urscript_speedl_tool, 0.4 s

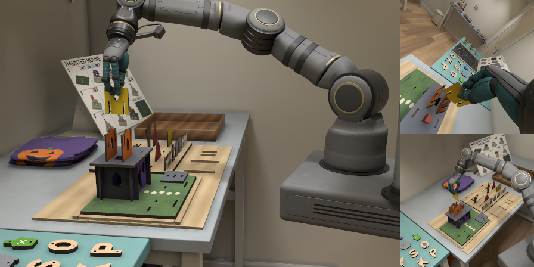R -183 160 1077, -1 100 -5, -30 -6 -95, 0, tips 13 31 105, 18 44 106, 3 43 106. Base. Camera 415, 0 23 97, 100 1 0

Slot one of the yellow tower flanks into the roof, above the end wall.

speedl(in_tool([0.013, 0.062, 0.058, -0.02, 0.01, -0.31]), a=5)
rq_move(255)
set_thumb([0.000, 0.000, 0.000])
set_index([0.000, 0.000, 0.000])
set_middle([0.000, 0.000, 0.000])
set_base([0.000, 0.000, 0.000])
